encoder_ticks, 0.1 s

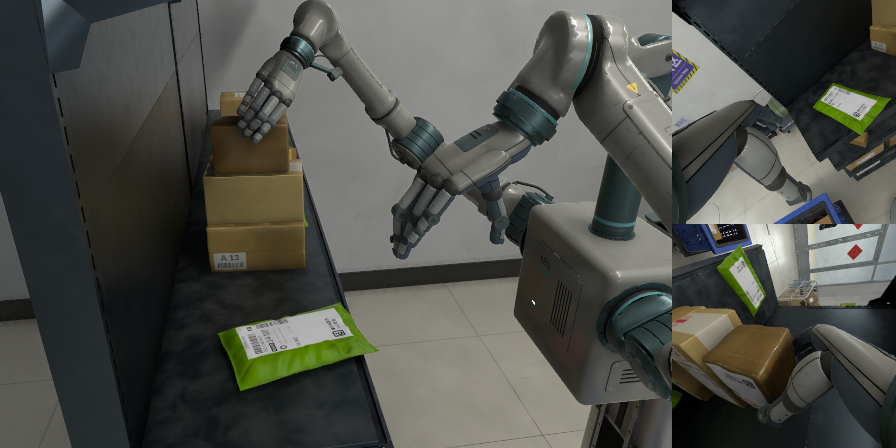R joints 118 44 115 61 68 111 69, 607 -256 275, 66 -11 -74, 6 99 -9, 92, tips 14 -6 123, 21 103 119, 4 98 123, -12 99 119, -29 105 96. L joints 152 57 88 102 -24 -133 96, 397 200 262, 0 0 -100, -100 0 0, 93, tips 15 10 122, 21 -103 119, 4 -105 123, -13 -106 119, -28 -102 98. Torso joints 768. Camera 593 724 534, -12 -90 -43, -99 13 0
3386,2552,3358,2746,2820,3308,2837,92,14,-6,123,21,103,119,4,98,123,-12,99,119,-29,105,96,3774,2691,3048,3203,1780,534,3142,93,15,10,122,21,-103,119,4,-105,123,-13,-106,119,-28,-102,98,768

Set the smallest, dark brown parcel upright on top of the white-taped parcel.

3390,2561,3369,2756,2828,3311,2851,93,15,-15,120,21,108,116,4,110,120,-12,110,116,-29,107,94,3775,2691,3048,3204,1781,533,3143,93,15,10,122,21,-103,119,4,-105,123,-13,-106,119,-28,-102,98,768
